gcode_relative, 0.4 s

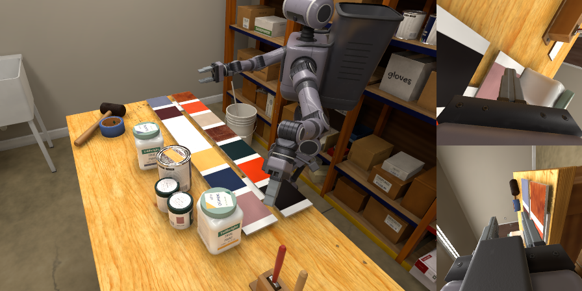R 550 178 1056, 73 68 -9, -4 -9 -100, 46. L 91 913 1012, 11 63 -77, 26 73 63, 0. Camera 88 1484 1588, 22 -79 -57, -96 -28 2

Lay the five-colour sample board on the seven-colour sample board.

T1 G91 G1 X1.2 Y-1.3 Z1.5 A-4.0 B0.3 C0.1 S46.2
T2 G91 G1 X-15.9 Y19.1 Z-7.3 A2.0 B0.8 C1.2 S0.0
